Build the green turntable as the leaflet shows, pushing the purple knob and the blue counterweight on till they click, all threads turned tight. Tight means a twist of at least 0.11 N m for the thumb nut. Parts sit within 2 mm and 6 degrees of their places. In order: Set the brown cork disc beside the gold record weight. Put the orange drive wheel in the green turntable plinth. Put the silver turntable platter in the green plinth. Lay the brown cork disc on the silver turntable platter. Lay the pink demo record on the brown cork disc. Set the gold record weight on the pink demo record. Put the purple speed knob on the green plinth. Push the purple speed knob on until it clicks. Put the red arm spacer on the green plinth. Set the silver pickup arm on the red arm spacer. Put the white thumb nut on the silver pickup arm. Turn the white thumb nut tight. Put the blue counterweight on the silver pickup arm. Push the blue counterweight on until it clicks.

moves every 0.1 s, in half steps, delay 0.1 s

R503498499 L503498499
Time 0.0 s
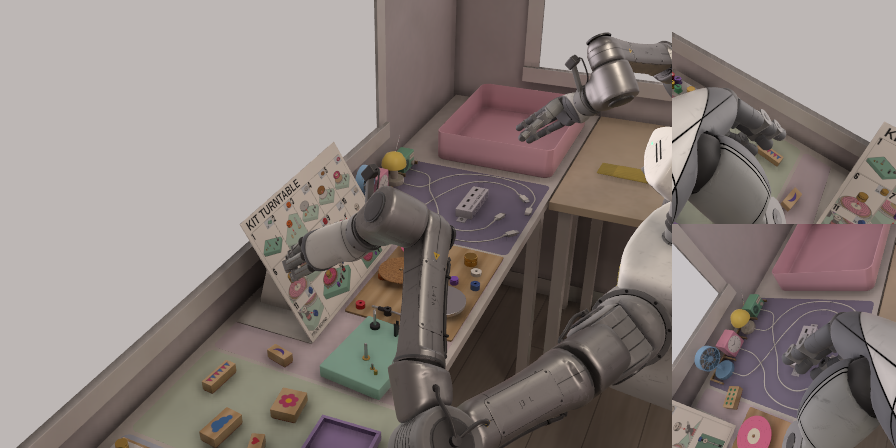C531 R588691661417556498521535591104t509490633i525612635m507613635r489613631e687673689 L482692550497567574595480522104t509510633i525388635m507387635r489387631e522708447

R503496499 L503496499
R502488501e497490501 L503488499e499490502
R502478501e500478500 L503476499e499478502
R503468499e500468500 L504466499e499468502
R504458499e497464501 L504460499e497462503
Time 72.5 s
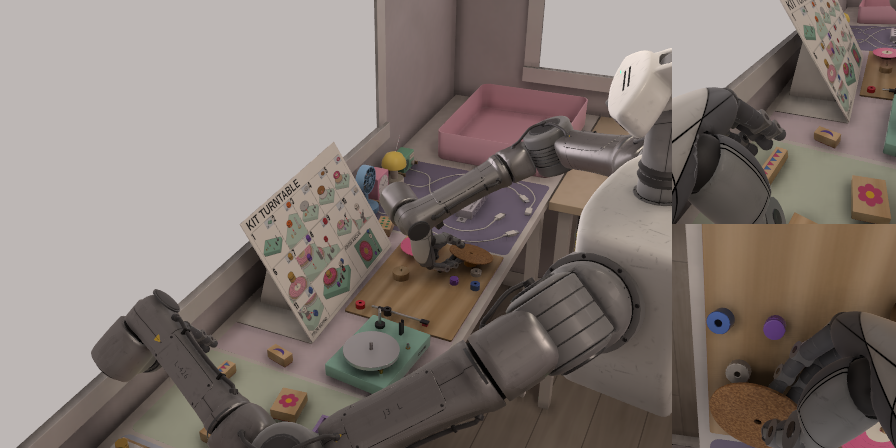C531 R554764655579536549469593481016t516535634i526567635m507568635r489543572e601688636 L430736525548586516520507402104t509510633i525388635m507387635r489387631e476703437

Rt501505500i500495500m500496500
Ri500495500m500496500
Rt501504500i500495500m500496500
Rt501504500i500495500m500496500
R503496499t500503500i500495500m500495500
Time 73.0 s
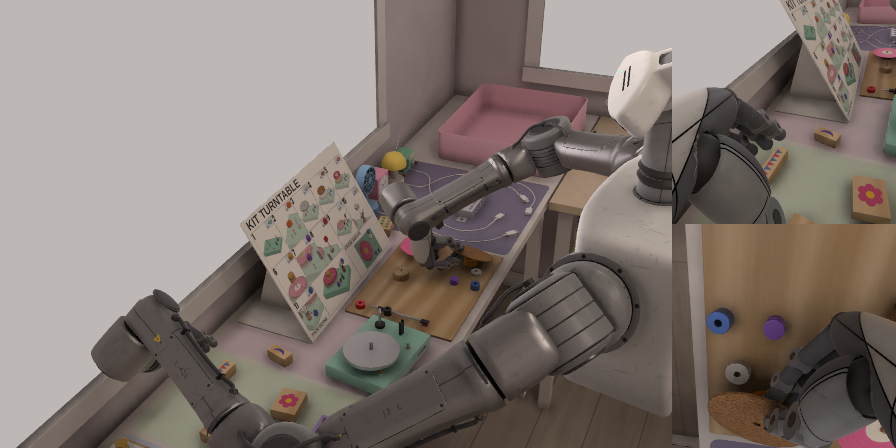C531 R554764655579536549469593481002t517542635i526559636m507561635r489543572e601688636 L430736525548586516520508402104t509510633i525388635m507387635r489387631e476703437

R501478498500498500500t500502499i499498499m500499500
R500460494500496500500t501507497i498497498m500499498r500500499
R494458477501486498500t501512496i498496498m500497498r500500497
R490468459501474498500t501513496i499495498m500495498
R483474447500468500500t501512496i499494498r500500497
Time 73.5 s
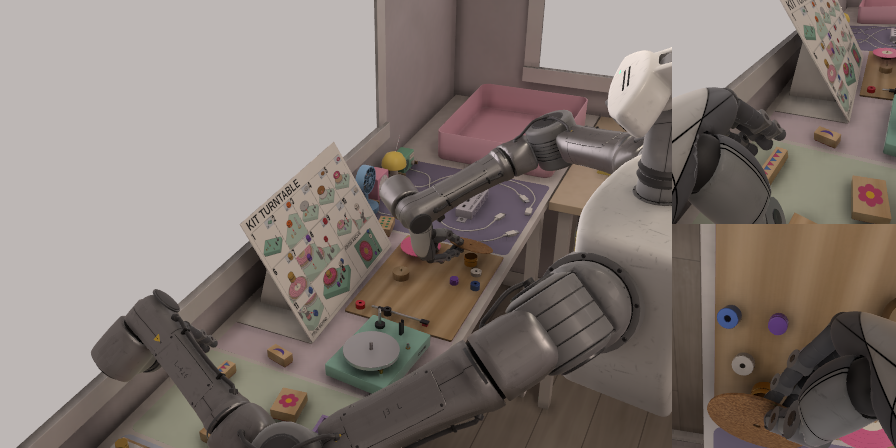C531 R553758653576536554470593480000t517543634i525558636m507560635r489543570e602685637 L430736525548586516520507402104t509510633i525388635m507387635r489387631e476703437

R479480439500466500500t501511496r500500497
R476484434501464498500t501511496m499495497r500500497
R476484430501464498500t501511496r500500497e469496491
R474484427501462498500t501511496r500501497e459476491
R474486427500462500500t501511496r500501497e455476488
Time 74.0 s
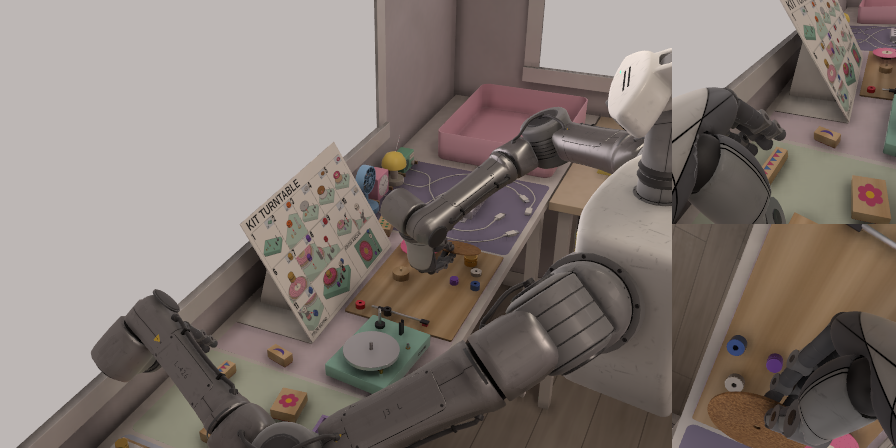C531 R546753638555535576479594472000t517544634i526558636m507559635r489543566e598683637 L430736525548586516520507402104t509510633i525388635m507387635r489387631e476703437

R474488427500464500500t501511496m500496498r500501497e459490485
R475490425500464500500t501511496e452488481
R474490427500464500500t501511496r500501498e446476479
R473490427500464500500t500510496e447486475
R473492425500464500500t500510496r500502499e452500473
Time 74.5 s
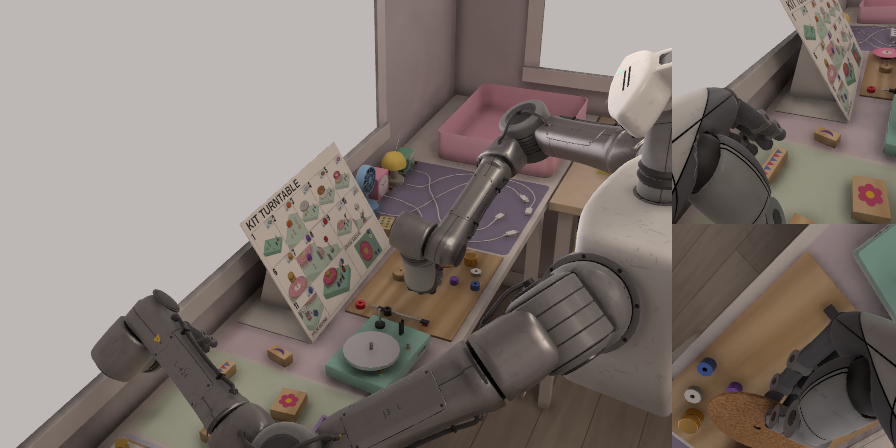C531 R537750618525534591490594467000t517544634i526558636m507559635r489545561e586677633 L430736525548586516520507402104t509510633i525388635m507387635r489387631e476703437

R475492425501464498500t500510496
R474492427500464500500t500511496
R475496425500464500500t500511497
R473496427500464500500t500511497
R471498426500464500500t500511497
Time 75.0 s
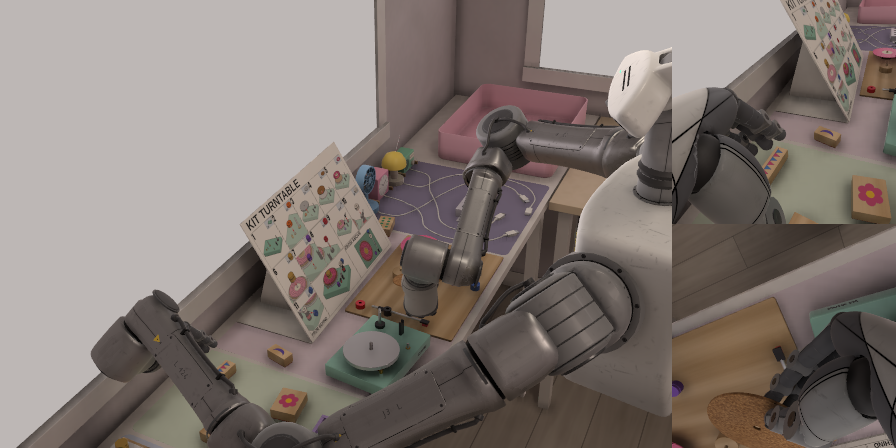C531 R528748597492534594503594466000t517543634i526558636m507559635r489547560e574678625 L430736525548586516520507402104t509510633i525388635m507387635r489387631e476703437

R473500427500464500500t500511496
R473500427500462500500t500511496
R473504427500462500500t500511496
R474508427499464502500t500510496
R475512432499464502500t500510496
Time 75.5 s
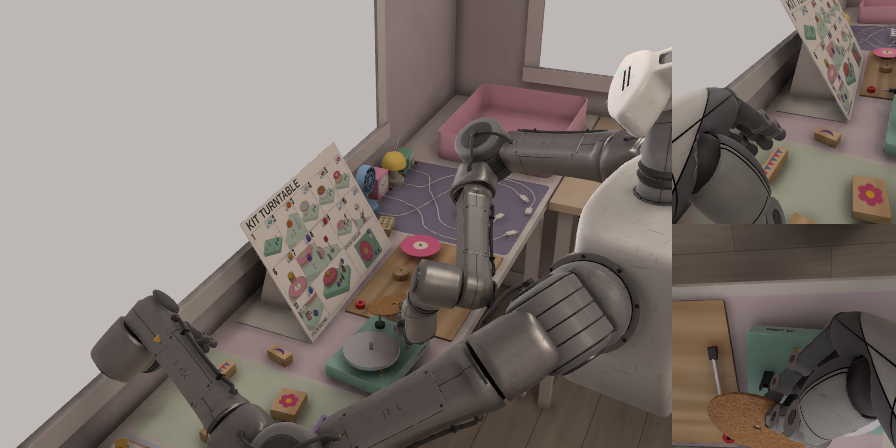C531 R518749577460533586515594470000t517544634i526558636m507559635r489547560e562679615 L430736525548586516520508402104t509510633i525388635m507387635r489387631e476703437

R474514435500466500500t500510496
R479518447500476500500t500511496
R485518462499484502500t500511497
R496510480t500511497
R502502494t500511497
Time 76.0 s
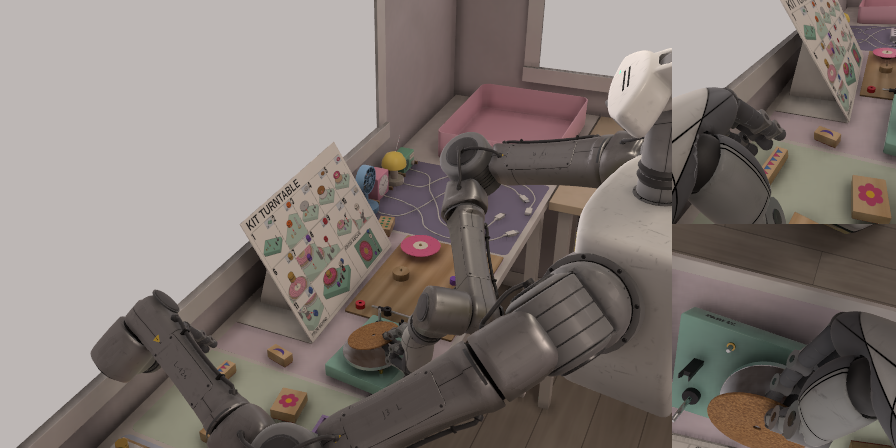C531 R510753560440533573521594475000t517544634i526558636m507559635r489547560e554682605 L430736525548586516520508402104t509510633i525388635m507387635r489387631e476703437

Rt500510496
Rt500510496
Rt500510496
Rt500510496
R501500503t500509497m499497499
R501502504497502503500t500508498i499495498
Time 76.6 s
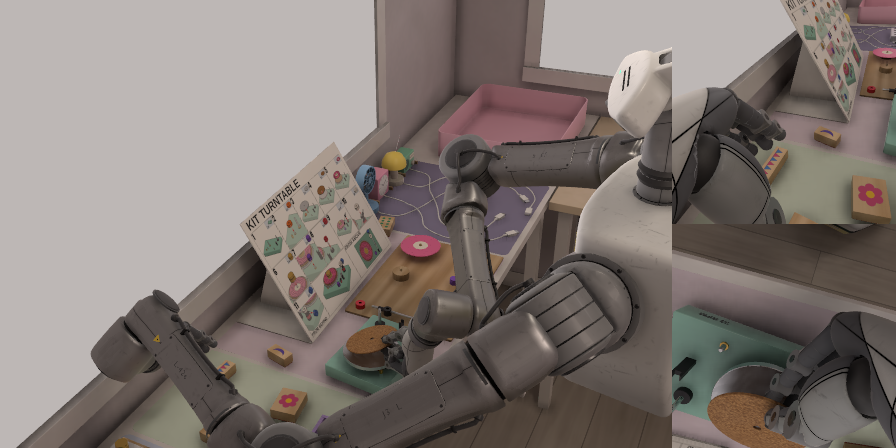C531 R510754560439533572521594475000t517543634i526558636m507559635r489547560e554683604 L430736525548586516520508402104t509510633i525388635m507387635r489387631e476703437

R501504504496502505500t500507498m499498499
R501506504496502505500t499507498i499496499m500498499
R501508503497502503500t499506498r500499501
R502508501496500499500t499506498
R502506501490500493500t499506498r500499501
